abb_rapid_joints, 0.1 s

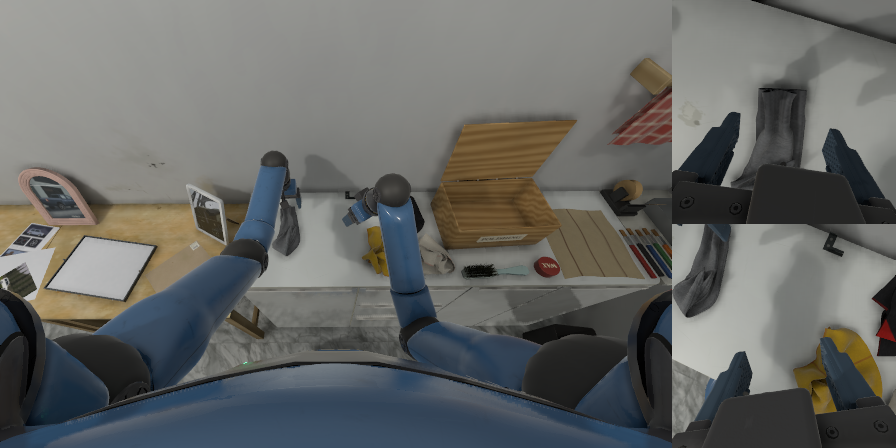R joints -15 12 118 9 -106 -15, 521 -63 209, 35 24 -91, 57 -82 0, 70. L joints -4 37 55 -1 -88 8, 661 183 68, 7 2 -100, 8 -100 -1, 84. Torso joints 717. Base. Head 0 58. Camera 99 0 832, 53 0 -85, 0 -100 0
T_ROB_R: MoveAbsJ [-15.2,11.6,118.3,8.5,-106.0,-15.3], vmax, fine, tool0;
T_ROB_R: g_MoveTo 70.1;
T_ROB_L: MoveAbsJ [-3.6,37.0,55.1,-1.2,-87.9,8.1], vmax, fine, tool0;
T_ROB_L: g_MoveTo 84.0;
Set_torso [717.3];
Set_base [0.0,0.0,0.0];
Set_head [0.1,57.9];

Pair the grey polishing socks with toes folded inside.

T_ROB_L: MoveAbsJ [-3.3,38.5,51.5,-1.8,-83.6,12.9], vmax, fine, tool0;
